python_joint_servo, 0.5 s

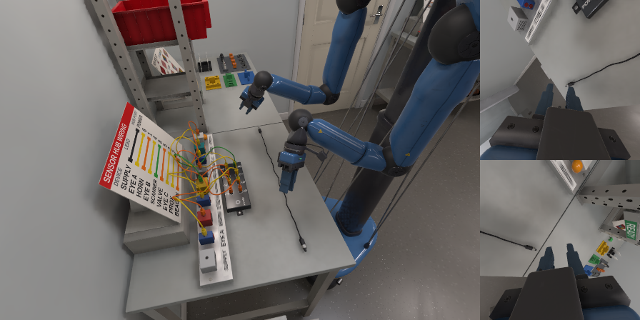R joints -2 -4 121 -29 -98 -57, 456 -311 192, 28 -48 -83, 69 -51 52, 28. L joints -26 -7 124 -36 -110 -38, 407 191 191, 28 47 -83, -68 -51 -52, 28. Torso joints 817. Base. Camera 598 640 814, -7 -70 -71, -98 17 -7
right.servo_j([-0.034, -0.063, 2.107, -0.513, -1.716, -1.003])
right.gripper.move(0.028)
left.servo_j([-0.457, -0.116, 2.159, -0.624, -1.917, -0.669])
left.gripper.move(0.028)
torso.move(0.817)
base.move(0.000, 0.000, 0.000)

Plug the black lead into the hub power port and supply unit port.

right.servo_j([-0.095, -0.178, 2.052, -0.698, -1.715, -1.180])
left.servo_j([-0.363, -0.180, 2.050, -0.737, -1.882, -0.977])
